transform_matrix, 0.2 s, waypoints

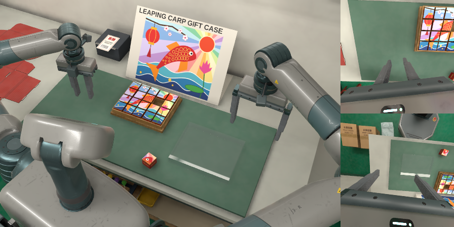R 580 -166 1049, -1 0 -100, -12 99 0, 128. L 469 458 916, 0 0 -100, 35 -94 0, 42. Base. Camera -139 -378 1921, 53 39 -75, 58 -81 -1
right matrix: -0.993 -0.120 -0.006 0.580 -0.120 0.993 0.001 -0.166 0.006 0.002 -1.000 1.049; gripper: 0.128
left matrix: 0.937 0.348 0.000 0.469 0.348 -0.937 0.000 0.458 0.000 0.000 -1.000 0.916; gripper: 0.042
base: 0.000 0.000 0.000

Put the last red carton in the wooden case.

right matrix: -0.993 -0.122 -0.005 0.579 -0.122 0.993 -0.001 -0.161 0.005 0.000 -1.000 1.051
left matrix: 0.937 0.350 -0.001 0.468 0.350 -0.937 -0.003 0.462 -0.002 0.002 -1.000 0.915
base: 0.000 -0.001 0.000
